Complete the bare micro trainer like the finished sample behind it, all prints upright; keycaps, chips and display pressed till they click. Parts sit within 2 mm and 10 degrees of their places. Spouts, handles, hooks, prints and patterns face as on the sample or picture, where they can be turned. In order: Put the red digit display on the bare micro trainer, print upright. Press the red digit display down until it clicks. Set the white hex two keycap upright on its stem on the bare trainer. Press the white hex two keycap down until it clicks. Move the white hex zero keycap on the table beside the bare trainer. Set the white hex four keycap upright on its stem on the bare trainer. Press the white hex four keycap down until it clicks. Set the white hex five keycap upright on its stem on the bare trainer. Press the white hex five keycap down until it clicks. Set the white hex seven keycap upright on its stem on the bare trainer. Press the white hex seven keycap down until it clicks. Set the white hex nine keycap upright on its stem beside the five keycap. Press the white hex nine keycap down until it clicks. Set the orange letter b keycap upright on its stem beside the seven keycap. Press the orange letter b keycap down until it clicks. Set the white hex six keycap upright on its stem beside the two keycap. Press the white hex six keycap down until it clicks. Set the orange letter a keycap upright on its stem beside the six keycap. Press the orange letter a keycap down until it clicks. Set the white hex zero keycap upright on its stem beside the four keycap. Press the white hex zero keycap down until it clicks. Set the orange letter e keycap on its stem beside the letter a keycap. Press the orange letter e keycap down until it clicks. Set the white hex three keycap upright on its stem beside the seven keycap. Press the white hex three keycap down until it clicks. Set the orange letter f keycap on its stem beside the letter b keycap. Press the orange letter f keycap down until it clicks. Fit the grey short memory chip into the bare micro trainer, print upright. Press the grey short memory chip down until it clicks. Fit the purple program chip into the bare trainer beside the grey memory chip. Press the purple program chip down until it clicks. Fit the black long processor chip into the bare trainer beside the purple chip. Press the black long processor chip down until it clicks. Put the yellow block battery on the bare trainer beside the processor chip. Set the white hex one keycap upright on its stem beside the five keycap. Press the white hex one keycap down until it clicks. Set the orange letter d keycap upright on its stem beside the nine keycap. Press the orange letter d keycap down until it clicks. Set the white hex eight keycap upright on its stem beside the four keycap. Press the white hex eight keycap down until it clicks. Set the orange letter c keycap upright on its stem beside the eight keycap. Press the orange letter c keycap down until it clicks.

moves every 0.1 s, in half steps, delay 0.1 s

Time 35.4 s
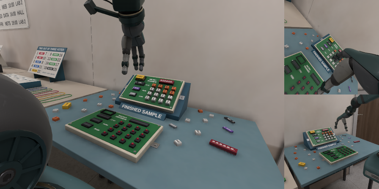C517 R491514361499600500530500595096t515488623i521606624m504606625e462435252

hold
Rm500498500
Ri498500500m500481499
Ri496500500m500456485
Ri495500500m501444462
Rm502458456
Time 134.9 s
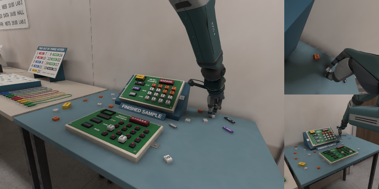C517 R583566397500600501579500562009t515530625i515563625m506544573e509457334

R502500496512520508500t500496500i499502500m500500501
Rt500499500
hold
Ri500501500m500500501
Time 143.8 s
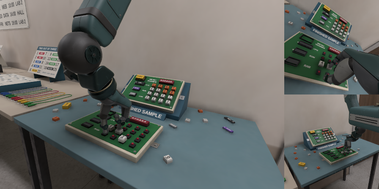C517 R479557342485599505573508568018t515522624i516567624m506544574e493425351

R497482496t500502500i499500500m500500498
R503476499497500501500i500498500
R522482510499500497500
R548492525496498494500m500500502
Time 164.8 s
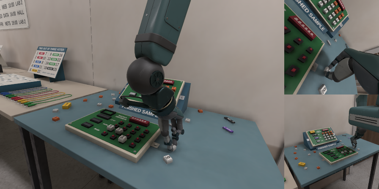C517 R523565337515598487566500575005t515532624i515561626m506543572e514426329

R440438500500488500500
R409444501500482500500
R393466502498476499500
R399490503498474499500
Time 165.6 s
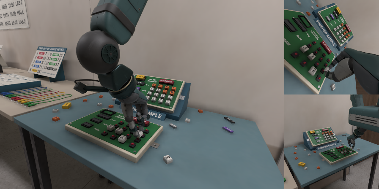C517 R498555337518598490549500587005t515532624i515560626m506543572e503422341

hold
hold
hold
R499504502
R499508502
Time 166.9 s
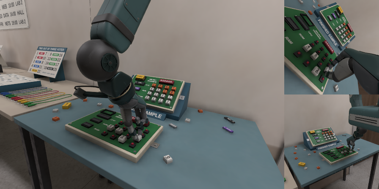C517 R497558338518598490549500587005t515532624i515561626m506543572e503426342

Rt500499500i500501500
Rt500497500i499503500
Rt500494500i499505500
Rt500489500i500512500m500500501
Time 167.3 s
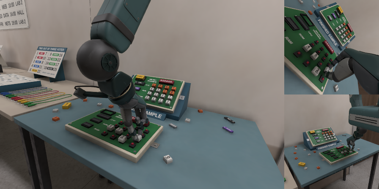C517 R497558338518598490549500587007t515531625i515562626m506543572e503426342

Rt500492500i500510500
Ri500506500m500500501
Ri500502499m500500501
hold
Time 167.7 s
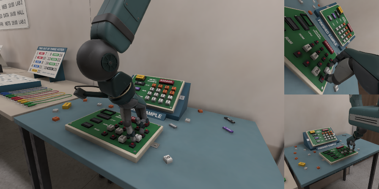C517 R497558338518598490549500587018t515524624i515570626m506543573e503425342

Rt501496500
Ri500501500
hold
R500494500t501496501
R500486500502502501500
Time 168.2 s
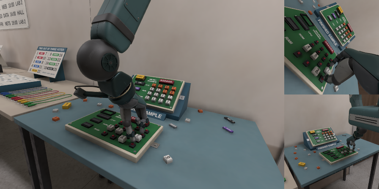C517 R497558338518598490549500587021t515522624i515571625m506543574e503425342

R497480496505514509500t499500500
R495480493508528520500
R489486486516550532500t500502500
R486494482519564538500t500501500
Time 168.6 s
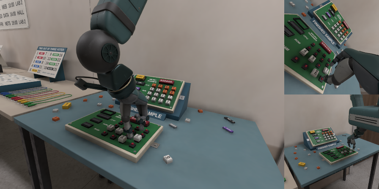C517 R496555337508599492560502580022t515521624i515572625m506543574e503421341

R486500482519560535500t500501500
R489502486514548527500
R495504493506528516500
R499510497
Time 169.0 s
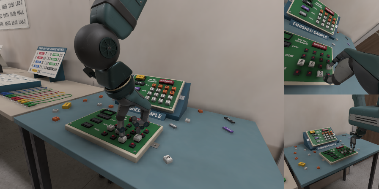C517 R492555334485599506585510552021t515521624i515572625m506543574e505420338

R500516500
R498522499
R498524499500500500500
R498528499
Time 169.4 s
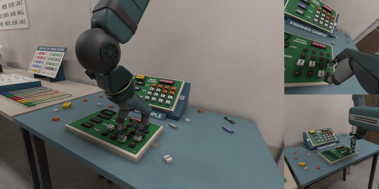C517 R493557334484599506586510550021t515521624i516570624m506543574e506422338

R496526498i499503502
hold
Ri499506503
R491524496i498508503
Ri498509503
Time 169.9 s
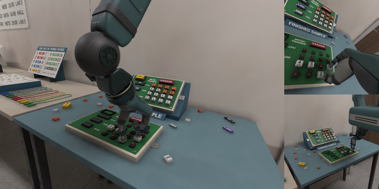C517 R494557335486599508586508550019t515522624i516567623m506543574e507423338

Ri498510503
R493522497t500504500i499503503
R493510497t500502500i499504502
R493494497t500503500i499502501m500500499
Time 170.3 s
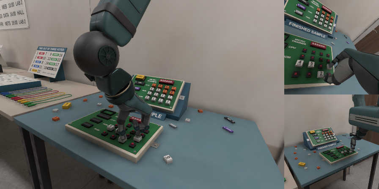C517 R493557334486599508586508550019t515522624i516568624m506543574e506423338

R495484497t500503500i499500500
R496476505496498503500t500502500m500500501
R486480524500488500500m500500501
R472492553501476498500
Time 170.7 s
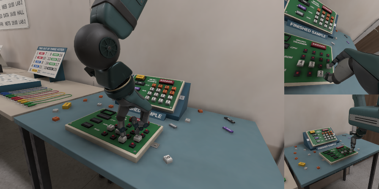C517 R492554334484598506586511551015t515526624i515569626m507543573e505419338

R455500585501464498500
R442500607504458497500
R432500623504454497500
R426500631504456497500
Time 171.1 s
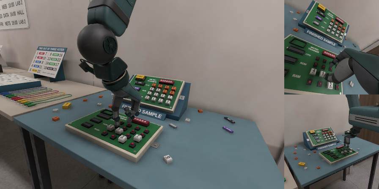C517 R485553349484599503572509568015t515526624i515569626m507543574e492415349

R424500635505458498500
R424500636505462498500
R424500635505466498500
R424500635505470498500
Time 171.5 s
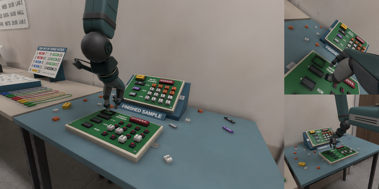C517 R471553375486599501549506587015t515526624i515569626m507543574e471412359

R425500633507472499500
R427500629507476499500
R435508613505480498500
R447520592504486500500
